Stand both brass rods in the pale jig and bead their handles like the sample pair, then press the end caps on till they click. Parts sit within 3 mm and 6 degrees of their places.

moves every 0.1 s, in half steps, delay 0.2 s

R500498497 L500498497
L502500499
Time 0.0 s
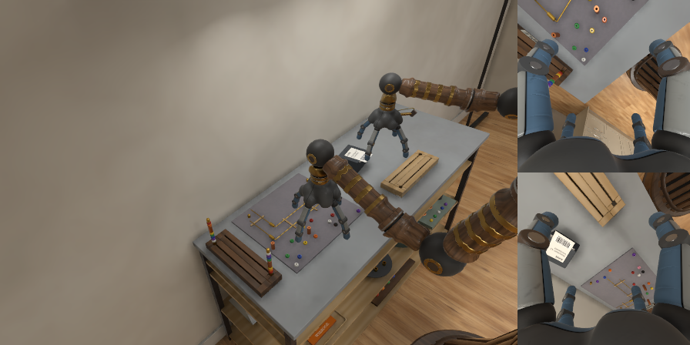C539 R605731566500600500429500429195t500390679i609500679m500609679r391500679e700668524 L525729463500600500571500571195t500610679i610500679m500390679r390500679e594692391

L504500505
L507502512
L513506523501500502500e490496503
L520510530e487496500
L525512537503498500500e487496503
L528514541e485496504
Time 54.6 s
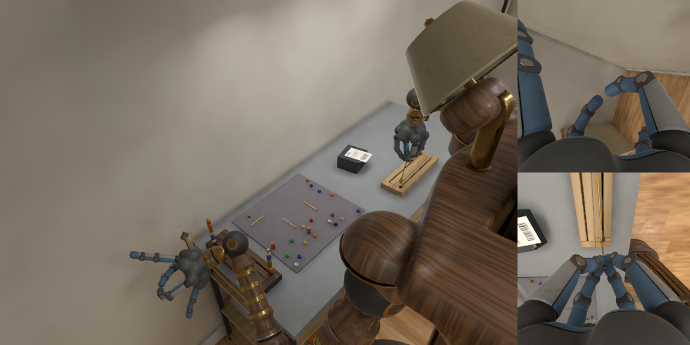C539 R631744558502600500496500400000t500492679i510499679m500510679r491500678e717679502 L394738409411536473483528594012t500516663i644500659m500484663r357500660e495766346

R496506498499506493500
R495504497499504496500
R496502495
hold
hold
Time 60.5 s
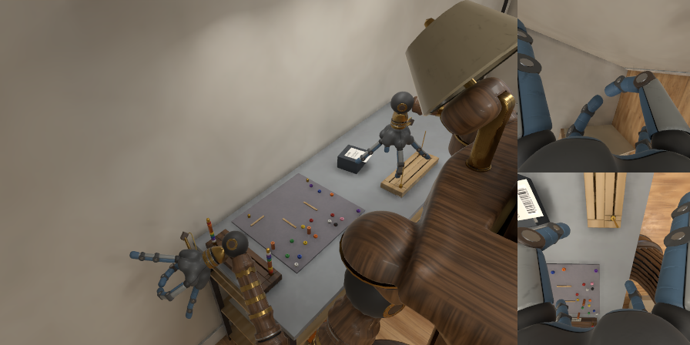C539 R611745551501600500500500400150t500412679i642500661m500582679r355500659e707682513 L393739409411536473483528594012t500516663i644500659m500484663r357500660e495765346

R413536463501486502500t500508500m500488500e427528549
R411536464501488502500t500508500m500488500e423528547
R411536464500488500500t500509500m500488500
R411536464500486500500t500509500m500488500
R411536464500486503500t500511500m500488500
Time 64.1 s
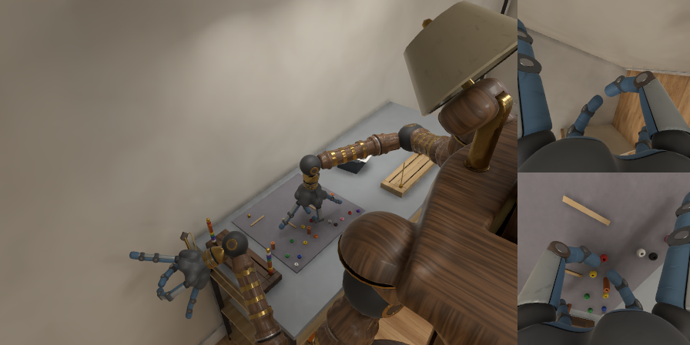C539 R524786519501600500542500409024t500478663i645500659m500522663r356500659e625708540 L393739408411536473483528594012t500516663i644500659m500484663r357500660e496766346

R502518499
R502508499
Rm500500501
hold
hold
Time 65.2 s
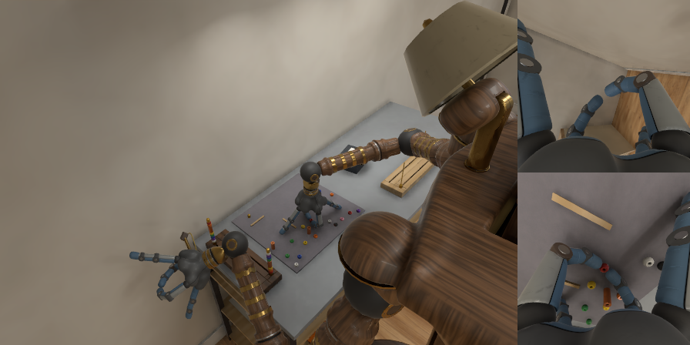C539 R524793519500600500542500409016t500483662i644500660m500518662r357500660e625711539 L393739408411536473483528594012t500516663i644500659m500484663r357500660e496766346

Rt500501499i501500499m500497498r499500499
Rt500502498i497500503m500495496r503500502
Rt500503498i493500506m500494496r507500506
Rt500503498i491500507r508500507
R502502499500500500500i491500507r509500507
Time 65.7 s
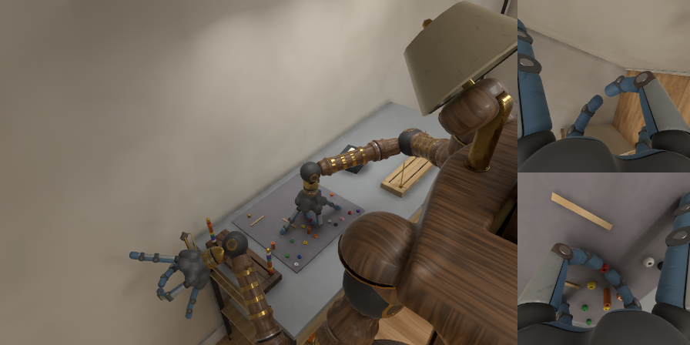C539 R524793519500600500542500409013t500484661i642500661m500517661r359500662e625711539 L393739408411536473483528594012t500516663i644500659m500484663r357500660e496766346

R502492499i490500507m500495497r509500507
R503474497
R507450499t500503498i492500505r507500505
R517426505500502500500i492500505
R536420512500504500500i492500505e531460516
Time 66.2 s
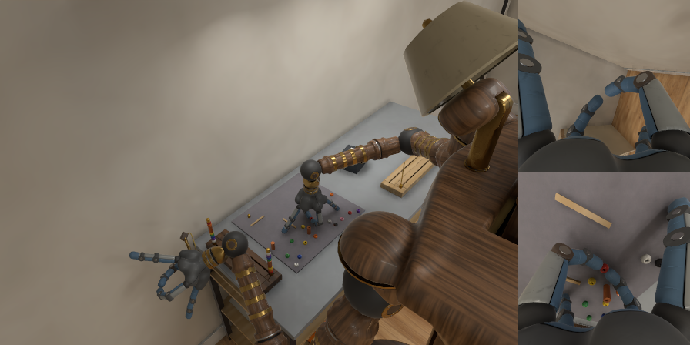C539 R524790519500600500543500409013t500484661i631500669m500516661r368500669e626710539 L393739409411536473483528594012t500516663i644500659m500484663r357500660e496766346

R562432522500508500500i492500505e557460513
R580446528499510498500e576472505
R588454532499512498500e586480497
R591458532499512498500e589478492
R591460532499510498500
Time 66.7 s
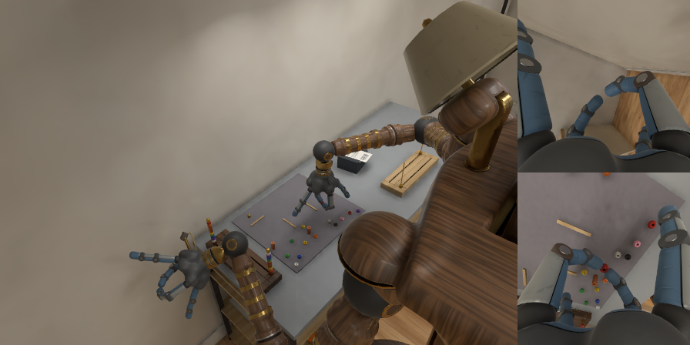C539 R539771524500600500536500407013t500484661i622500675m500516661r370500671e639701542 L393739408411536473483528594012t500516663i644500659m500484663r357500660e496766346

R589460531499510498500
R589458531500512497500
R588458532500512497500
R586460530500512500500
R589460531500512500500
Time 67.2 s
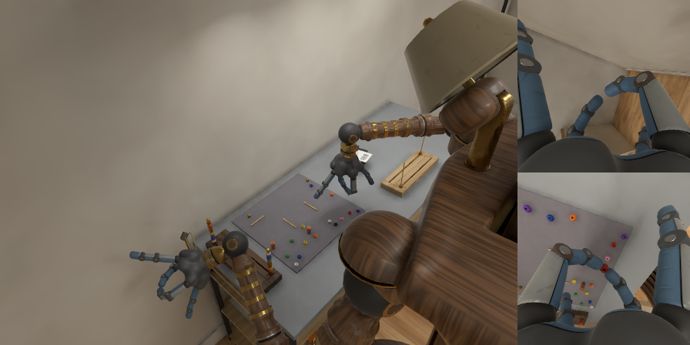C539 R564760534500600500526500403013t500484661i621500675m500516661r370500671e666695538 L393738409411536473483528594012t500516663i644500659m500484663r357500660e496766346

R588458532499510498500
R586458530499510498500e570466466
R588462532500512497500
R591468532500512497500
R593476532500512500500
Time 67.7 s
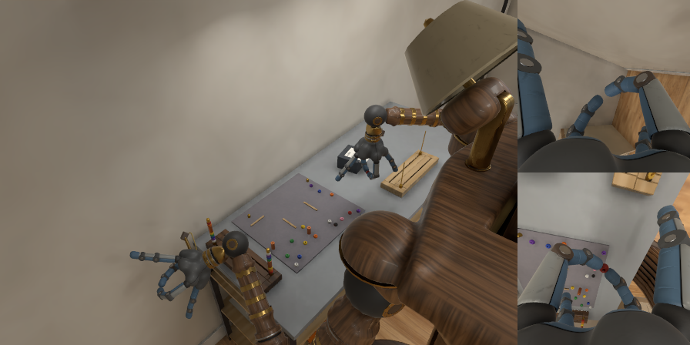C539 R589749543499600500515500401013t500484661i621500675m500516661r370500671e689687527 L394738409411536473483528594012t500516663i644500659m500484663r357500660e496766346

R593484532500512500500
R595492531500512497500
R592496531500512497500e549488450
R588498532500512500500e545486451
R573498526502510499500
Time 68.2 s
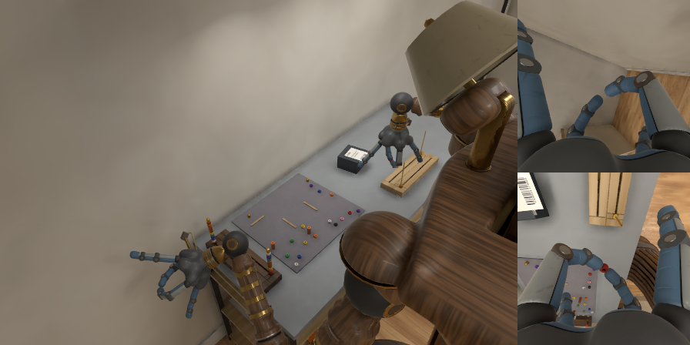C539 R615745552500600500504500400013t500484661i621500675m500516661r370500671e708684512 L394738409411536473483528594012t500516663i644500659m500484663r357500660e495766346

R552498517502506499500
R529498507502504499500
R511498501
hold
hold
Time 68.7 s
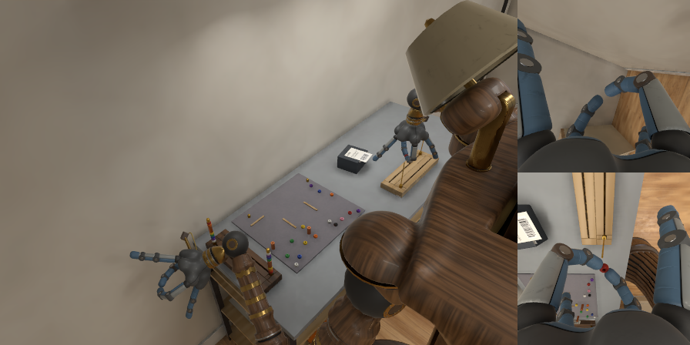C539 R630745558499600500497500400013t500484661i621500675m500516661r370500671e717682501 L394738409411536473483528594012t500516663i644500659m500484663r357500660e495766346

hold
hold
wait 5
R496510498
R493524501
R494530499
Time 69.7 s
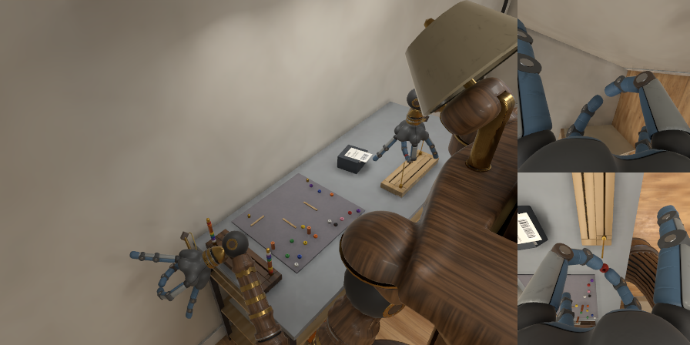C539 R630745558500600500497500400013t500484661i621500675m500516661r370500671e717682501 L394738409411536473483528594012t500516663i644500659m500484663r357500660e495766346

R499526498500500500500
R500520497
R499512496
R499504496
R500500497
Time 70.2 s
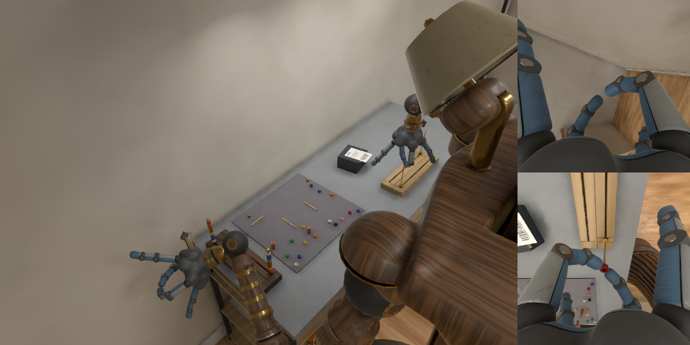C539 R629752558500600500497500400013t500484661i621500675m500516661r370500671e716686501 L394738409411536473483528594012t500516663i644500659m500484663r357500660e495766346

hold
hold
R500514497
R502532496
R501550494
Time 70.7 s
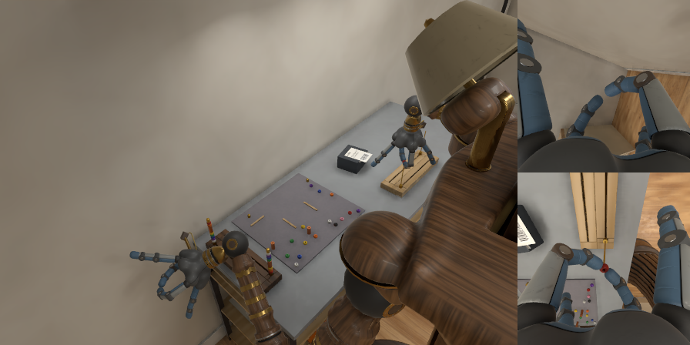C539 R629753558500600500497500400012t500484661i621500675m500516661r370500671e716687501 L394738409411536473483528594012t500516663i644500659m500484663r357500660e495766346

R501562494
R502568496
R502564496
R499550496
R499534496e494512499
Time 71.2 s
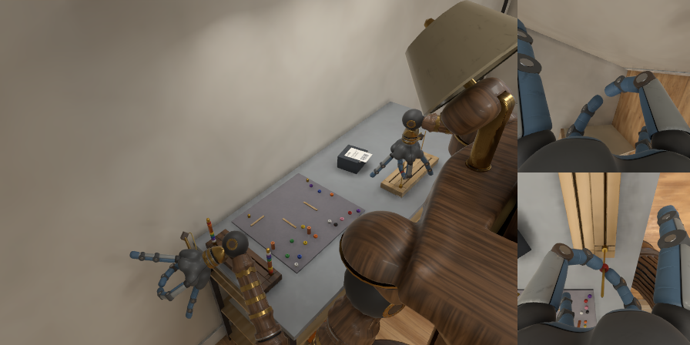C539 R629770558500600500497500400012t500484661i621500675m500516661r370500671e715695499 L394738409411536473483528594012t500516663i644500659m500484663r357500660e495766346

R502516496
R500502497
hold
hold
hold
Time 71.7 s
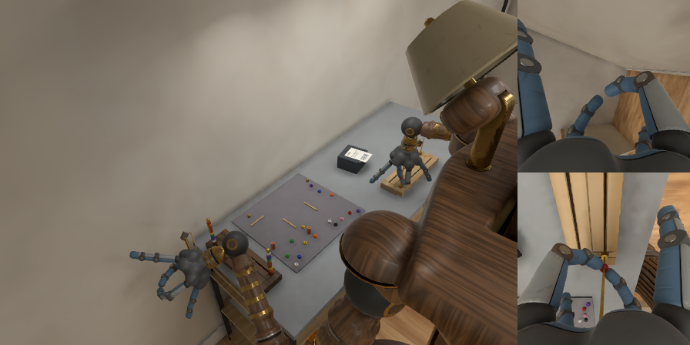C539 R629776558500600500497500400012t500484661i621500675m500516661r370500671e714698498 L394738409411536473483528594012t500516663i644500659m500484663r357500660e496765346

hold
Rt500502499m500498499
Rt500499500m500499500
Rm500501500
Rt500498500m500502500
Rt500498499m500503499
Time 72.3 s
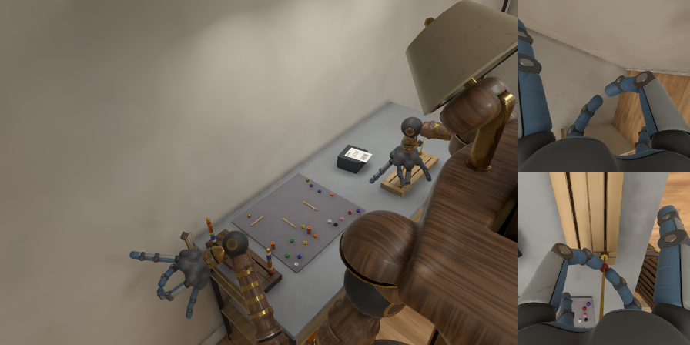C539 R629776558500600500497500400014t500483662i621500675m500517662r370500671e714698498 L394738409411536473483528594012t500516663i644500659m500484663r357500660e496765346

hold
Rt500498500i506500497m500502500r496500497
Rt500498501i514500491m500502501r491500494
R500486497t500498502i517500488m500502502r488500490
R500466497i512500491r489500491
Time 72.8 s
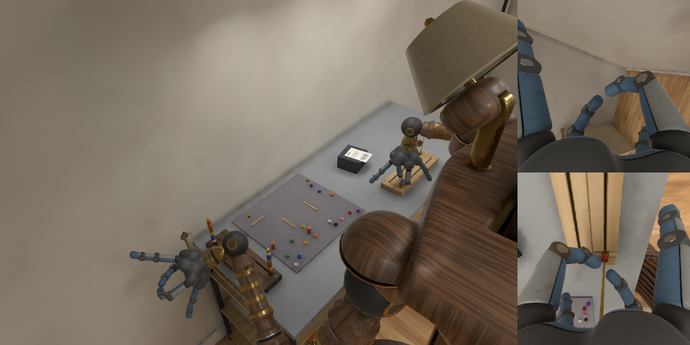C539 R629776558500600500497500400020t500480661i625500674m500520661r369500670e714698498 L394738409411536473483528594012t500516663i644500659m500484663r357500660e496765346

R500440497t500499501i512500491r492500493
R500416497i509500493
R499400498r492500493
R499394498i503500497r495500496
R480404498r495500496
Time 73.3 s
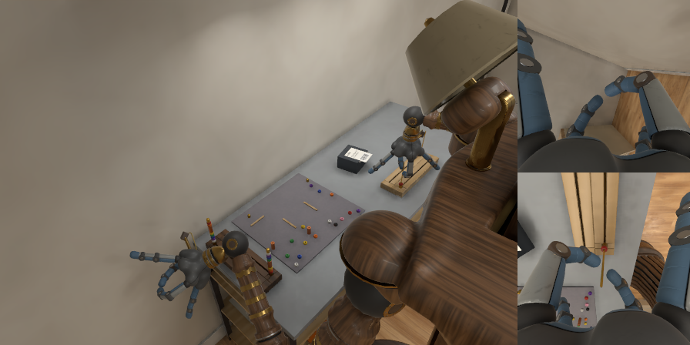C539 R629761558500600500497500400023t500479663i644500659m500521663r359500662e716692499 L394738409411536473483528594012t500516663i644500659m500484663r357500660e496765346

R446422497e467460555
R418448497i504500497e451468570
R401476498497498500500
R394492496i503500497
R391496496500498500500
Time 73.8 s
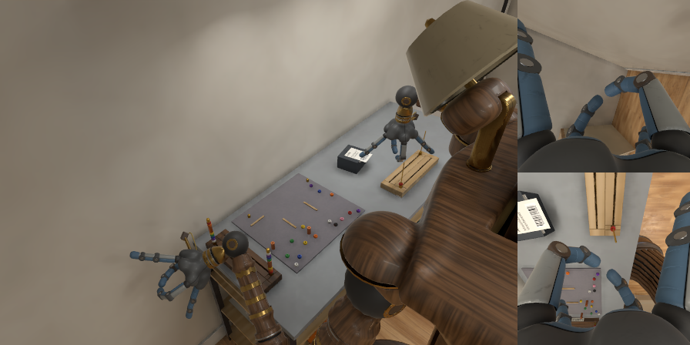C539 R616741558500600500497500400023t500479663i644500659m500521663r355500659e711680510 L394739409411536473483528594012t500516663i644500659m500484663r357500660e495766346

R394500496
R398508495501498502500
R408530495e423516547
R421558497e432530534
R431576497e438542525
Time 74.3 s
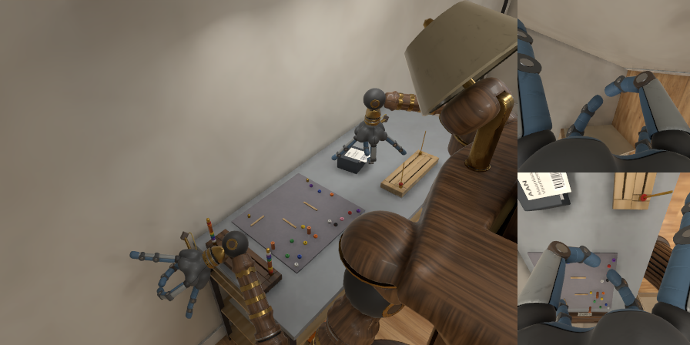C539 R587742558501600499499499400023t500479663i646500657m500521663r355500659e689681529 L393738409411536473483528594012t500516663i644500659m500484663r357500660e495766346

R432582496501498502500e441546519
R432580496e437546518
R432580496e435546515
R435580496e436544510
R438576496e437542508
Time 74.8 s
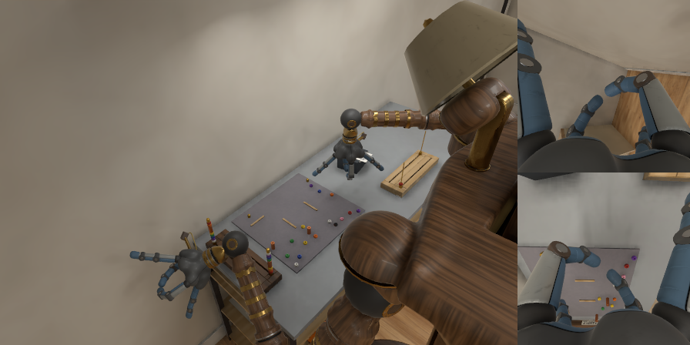C539 R567764558501600499499499400023t500479663i646500657m500521663r356500659e670691537 L394738409411536473483528594012t500516663i644500659m500484663r357500660e496766346

R448564496e447536504
R462544497
R480526498
R493508498501498502500
hold
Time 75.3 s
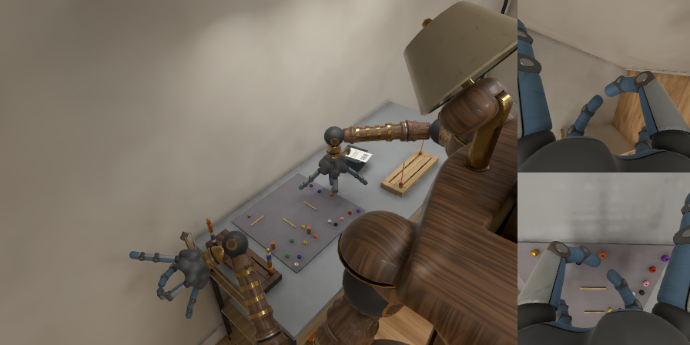C539 R552781558501600499500499400023t500479663i646500657m500521663r356500659e655701539 L393739409411536473483528594012t500516663i644500659m500484663r357500660e496766346

R502498499501500502500
hold
hold
hold
hold
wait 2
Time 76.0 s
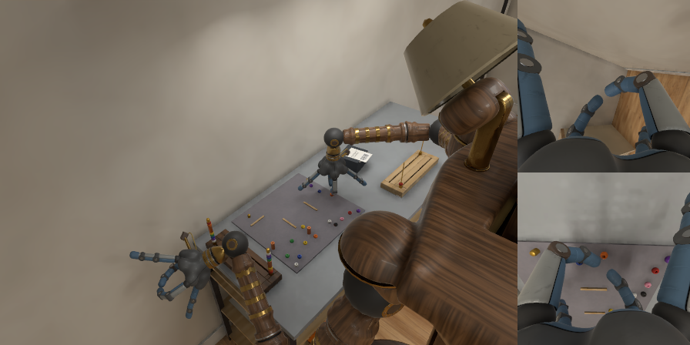C539 R552782558500600500500500400023t500479663i646500657m500521663r356500659e654702539 L393739409411536473483528594012t500516663i644500659m500484663r357500660e496766346

R500510497
R502524496
R502536496
R502540499
R500536497
R500524497
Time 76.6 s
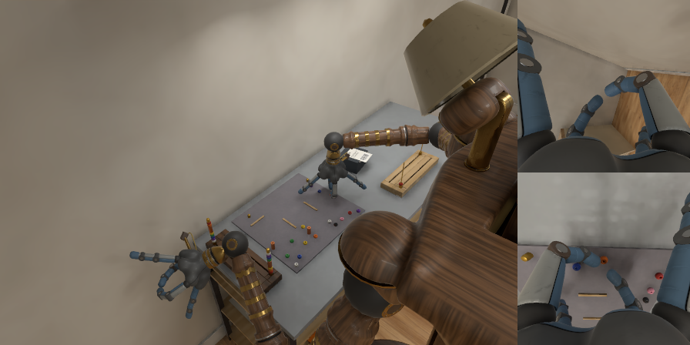C539 R552788558500600499500499400023t500479663i646500657m500521663r356500659e654705538 L393738409411536473483528594012t500516663i644500659m500484663r357500660e496766346

R500510497
hold
hold
R502500499t500505500m500495500
hold
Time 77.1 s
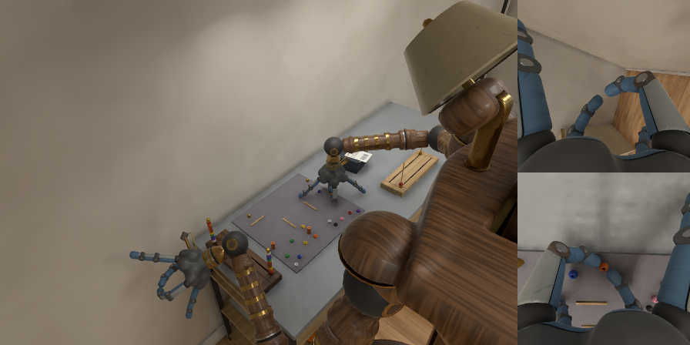C539 R552793557500600500500500400023t500479663i646500657m500521663r356500659e653708537 L393738409411536473483528594012t500516663i644500659m500484663r357500660e496766346

hold
Rt500504500m500495500
Rt500501499m500499499r499500499
Rt500502498i496500504m500496497r501500501
Rt500504496i493500506m500493494r505500504
Ri492500506m500493495r509500507
R500498497i492500506r509500507
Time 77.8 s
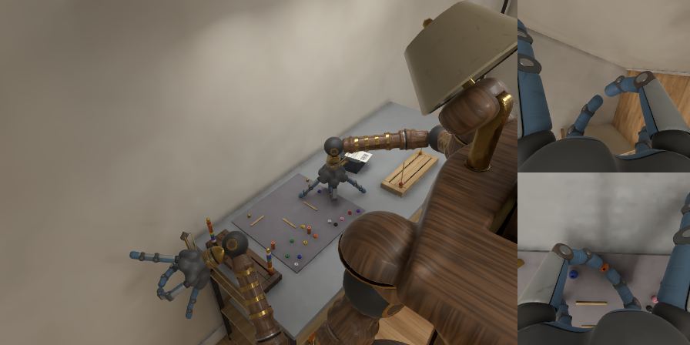C539 R552793558500600500500500400013t500484662i646500658m500517662r356500660e653708537 L393739409411536473483528594012t500516663i644500659m500484663r357500660e496766346

Rt500504498i492500506r508500506
R500488497i492500505r508500506
R502468499i492500505r508500506
R507442499i492500505r508500505e503468513
R514416499i492500505e514454514
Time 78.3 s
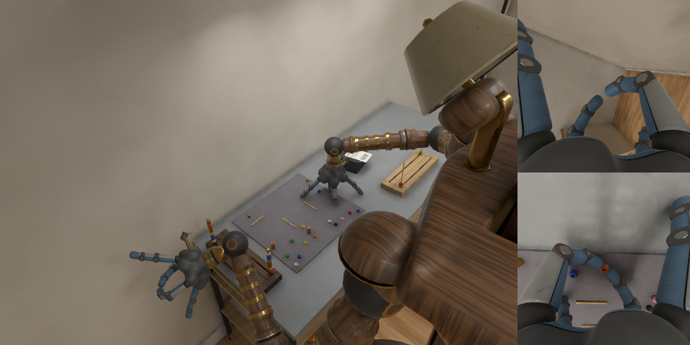C539 R552792557499600500500500400012t500484662i633500668m500516661r365500667e654708537 L393738409411536473483528594012t500516663i644500659m500484663r357500660e496766346

R532406498i492500505
R554408497i492500504r505500503
R570416497500502500500m500494497r506500503
R577420499
R578422501i497500501r504500502
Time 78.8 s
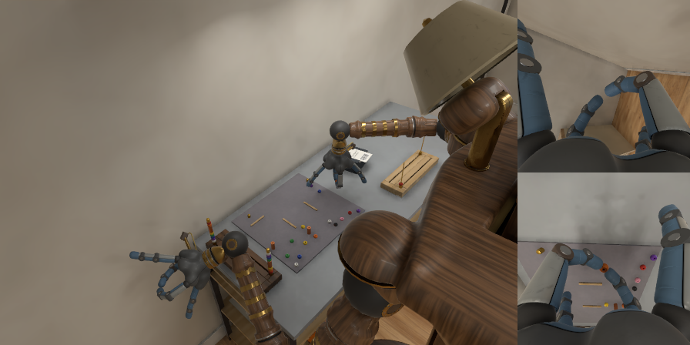C539 R559771557500600500500500400012t500484662i621500675m500516661r374500672e662697538 L393739409411536473483528594012t500516663i644500659m500484663r357500660e496766346

R578422501t500504497m500493496r504500502e563454482
R580426500e565454478
R584430499499502498500e567460471
R591448498e569472462
R602478499e576488448
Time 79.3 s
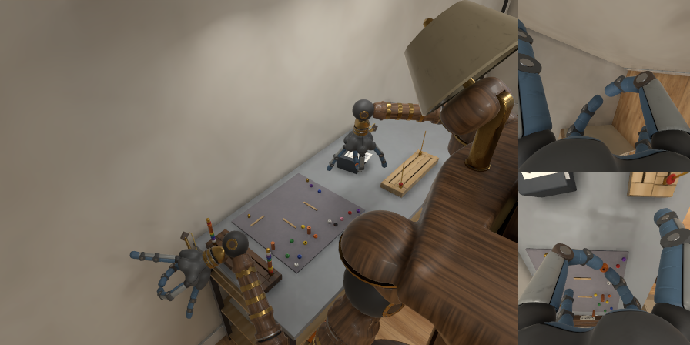C539 R581750558499600501499501400012t500484662i616500677m500516662r381500676e682685532 L394738409411536473483528594012t500516663i644500659m500484663r357500660e496766346

R608498500499502498500e577498440
R609502501e572500436
R605502500e568496435
R600502499
R585500500499502498500
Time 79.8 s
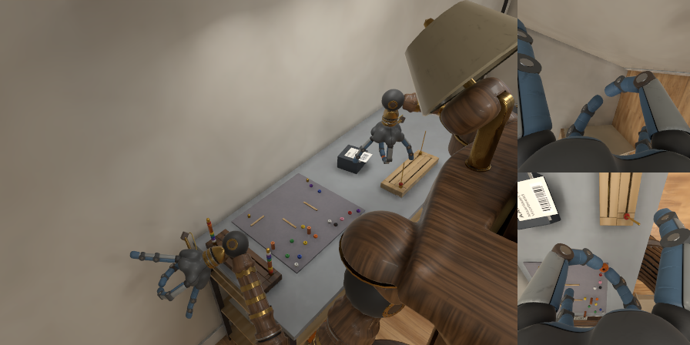C539 R609744558499600501498501400012t500484662i616500677m500516662r382500676e704682516 L394738409411536473483528594012t500516663i644500659m500484663r357500660e496766346

R563498498
R536498497
R513498497
hold
R499498498
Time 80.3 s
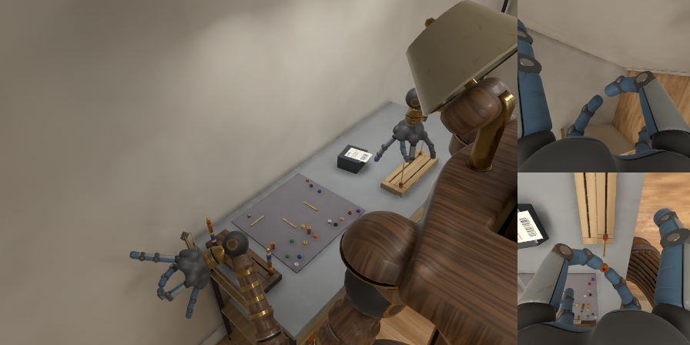C539 R629744558499600500497500400012t500484662i616500677m500516662r382500676e717682502 L394738409411536473483528594012t500516663i644500659m500484663r357500660e496766346

hold
R500506497
R499522498
R497530497
R497530497
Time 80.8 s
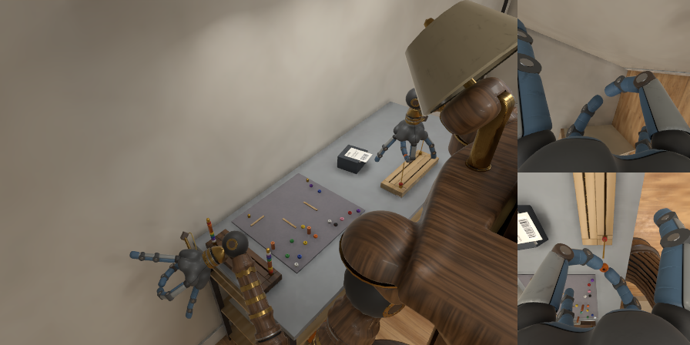C539 R629745558500600500497500400012t500484662i616500677m500516662r382500676e717682502 L394738409411536473483528594012t500516663i644500659m500484663r357500660e496766346

R499530498
R499534496
R501544494e499518496
R502560496
R502568496
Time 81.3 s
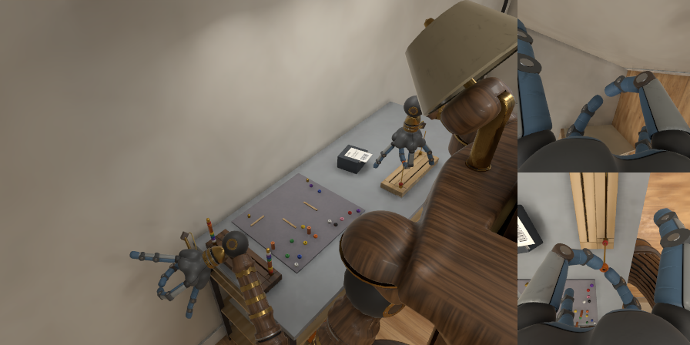C539 R629755558500600500497500400012t500484662i616500677m500516662r382500676e716687501 L394738409411536473483528594012t500516663i644500659m500484663r357500660e496766346

R502570496
R501560494503500500500
R501544494
R500526497
hold
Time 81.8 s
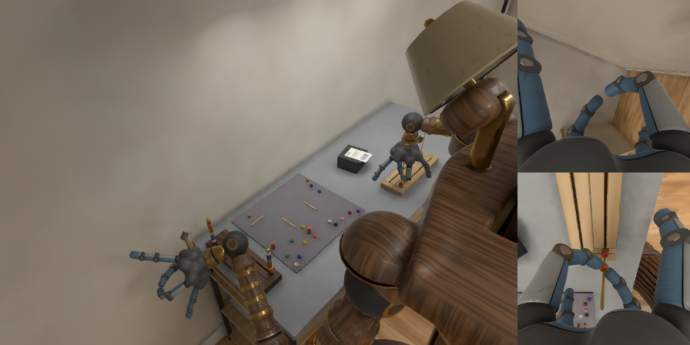C539 R629773558500600500497500400012t500484662i616500677m500516662r382500676e715696498 L394738409411536473483528594012t500516663i644500659m500484663r357500660e495766346

hold
hold
hold
hold
hold
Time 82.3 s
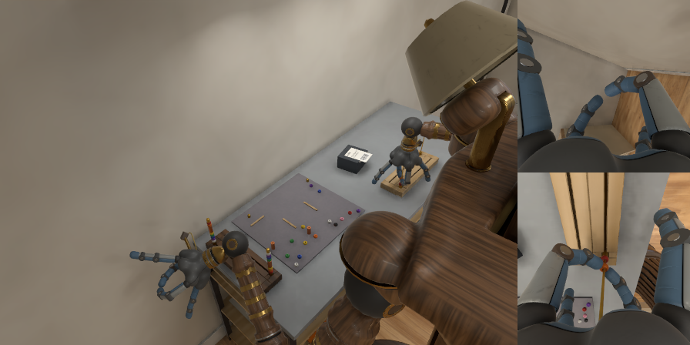C539 R629777558500600500497500400012t500484662i616500677m500516662r382500676e714698498 L394738409411536473483528594012t500516663i644500659m500484663r357500660e495766346

hold
R499496498
hold
hold
Rt500503498m500495497r501500500
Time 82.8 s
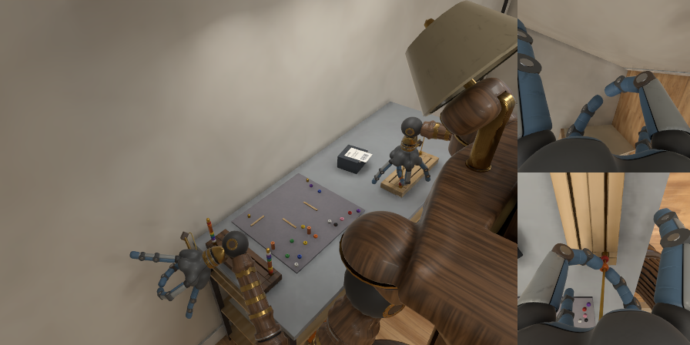C539 R629776558500600500497500400012t500484662i616500677m500516662r382500676e714698498 L394738409411536473483528594012t500516663i644500659m500484663r357500660e495766346

Rt500501499m500498499
Rt500499500m500501500r499500500
Rt500498500m500501500r499500500
Rt500498500m500502500
Rt500497500m500502500
Rt500497500m500503499
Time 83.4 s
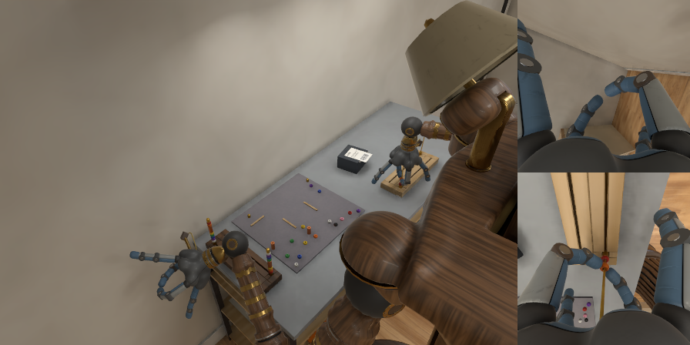C539 R629776558500600500497500400015t500483662i616500677m500518663r382500676e714698498 L394738409411536473483528594012t500516663i644500659m500484663r357500660e495766346

hold
Ri514500493m500502500r488500493
Rt500499500i517500491r484500490
R499494496i517500490m500501501r483500490
R499478496i516500489r484500489
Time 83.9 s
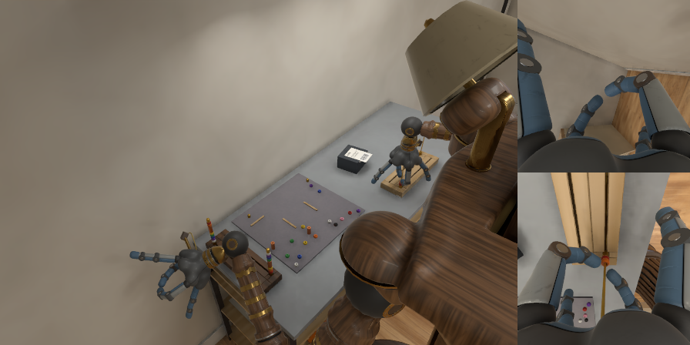C539 R629776558500600500497500400022t500480662i623500674m500521662r377500674e714698498 L394738409411536473483528594012t500516663i644500659m500484663r357500660e495766346

R500456497i514500490r488500490
R502430499t500499501i510500492
R500410497i505500496r495500496
R499398496i502500498r497500497
R492400493i504500496r497500497e501446520
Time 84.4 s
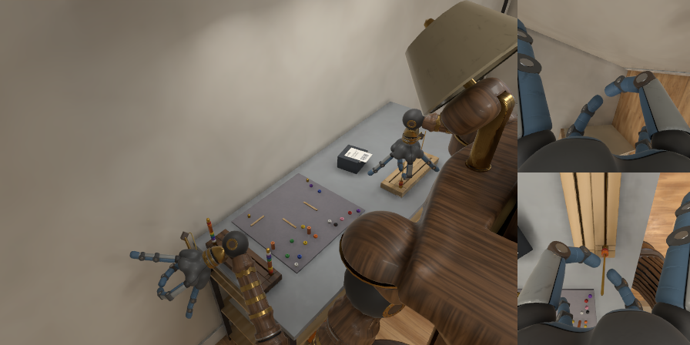C539 R629765558500600501497501400023t500478663i643500660m500521663r360500663e715694499 L394738409411536473483528594012t500516663i644500659m500484663r357500660e495766346

R466422484498502501500i503500497r495500496e485458533
R437454474498504501500i504500497r495500496
R417492464499504498500
R410520459499506498500i502500498r496500496
R406530458500506500500
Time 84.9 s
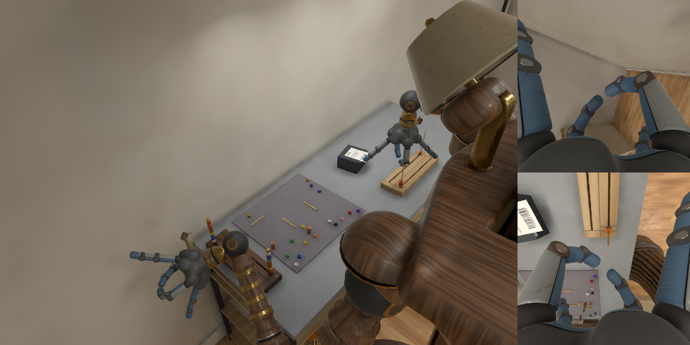C539 R620745554500600501495501400024t500478663i645500659m500521663r357500660e714683505 L394738409411536473483528594012t500516663i644500659m500484663r357500660e496765346

R408530459500504503500
R409530458500504503500e434524551
R409532458500506500500e425526553
R408530459500506500500e419532550
R406530458e416534545
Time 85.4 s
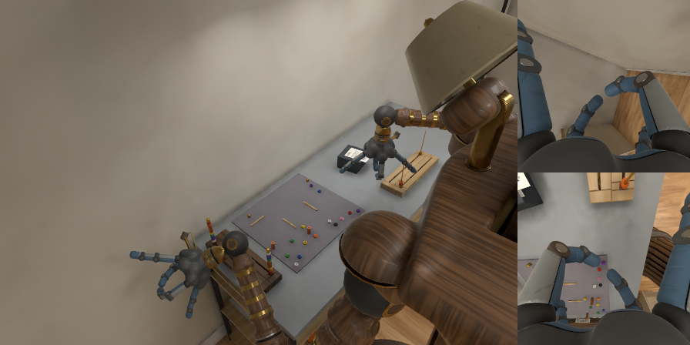C539 R594754544500600500489500401024t500478663i646500658m500521663r354500658e698690520 L394738409411536473483528594012t500516663i644500659m500484663r357500660e496766346

R408530459501504502500e415532541
R408532459501506502500
R408530459501506502500
R409530458500504503500
R409530458500504503500
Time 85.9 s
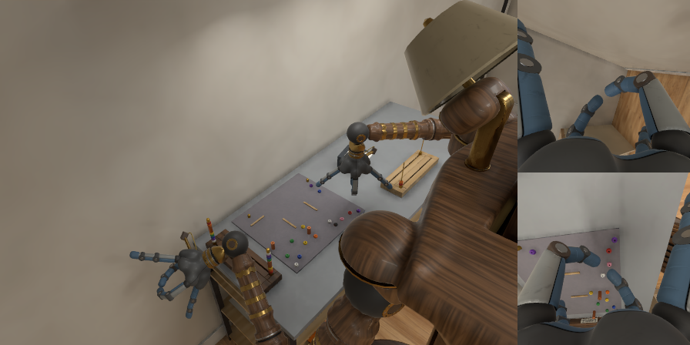C539 R568763533501600500484500401024t500478663i646500658m500521663r354500657e674698533 L393738409411536473483528594012t500516663i644500659m500484663r357500660e496765346

R409530461501506502500
R409530461
R408530459501504502500
R409530458501506502500e400520504
R410530459501506502500
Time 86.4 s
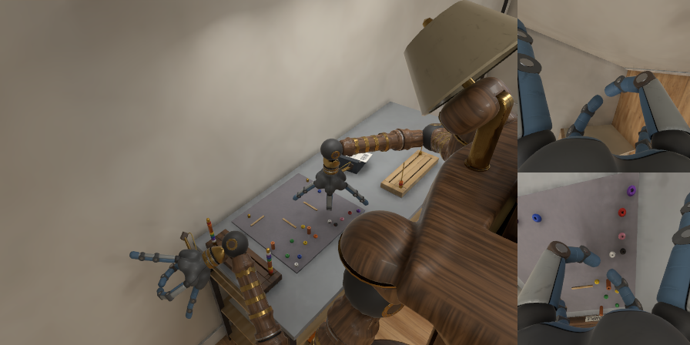C539 R542772523501600500480500402024t500478663i646500658m500521663r354500657e647707539 L393739409411536473483528594012t500516663i644500659m500484663r357500660e496766346

R413528463500504503500
R420526465500504503500
R440520474
R462512482501502502500
R484504493
